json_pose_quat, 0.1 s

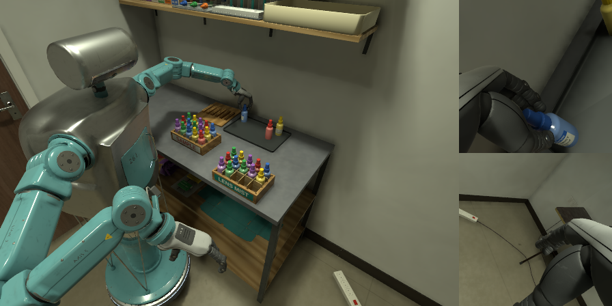R 439 -348 200, 0 0 -100, 100 0 0, 96, tips 15 -12 123, 21 106 124, 4 106 125. L 470 631 89, 0 0 -100, -82 -57 0, 26, tips 15 -26 124, 24 -68 125, 7 -67 125. Base. Camera 548 -621 752, -10 78 -62, 99 14 1
{"right": {"position": [0.439, -0.348, 0.200], "rotation": [0.001, -0.706, -0.708, 0.000], "gripper": 0.096, "thumb": [0.015, -0.012, 0.123], "index": [0.021, 0.106, 0.124], "middle": [0.004, 0.106, 0.125]}, "left": {"position": [0.470, 0.631, 0.089], "rotation": [0.001, -0.886, 0.464, -0.001], "gripper": 0.026, "thumb": [0.015, -0.026, 0.124], "index": [0.024, -0.068, 0.125], "middle": [0.007, -0.067, 0.125]}, "base": [0.000, 0.000, 0.000]}

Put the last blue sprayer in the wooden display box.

{"left": {"position": [0.470, 0.631, 0.088], "gripper": 0.024, "thumb": [0.015, -0.028, 0.124], "index": [0.024, -0.065, 0.125], "middle": [0.007, -0.065, 0.125]}}
